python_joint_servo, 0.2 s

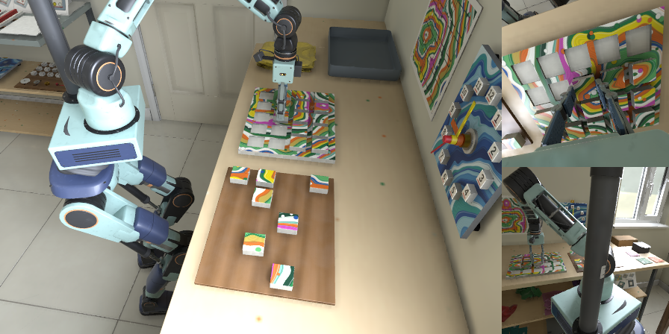R joints -45 48 -56 100 46 58 -9, 533 50 53, 0 -1 -100, 33 94 -1, 47. Torso joints 298. Camera 270 -843 712, 13 70 -70, 98 -18 -1
arm.servo_j([-0.785, 0.845, -0.976, 1.742, 0.806, 1.014, -0.154])
arm.gripper.move(0.047)
torso.move(0.298)

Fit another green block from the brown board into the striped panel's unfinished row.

arm.servo_j([-0.780, 0.859, -0.961, 1.747, 0.816, 0.993, -0.157])
arm.gripper.move(0.039)
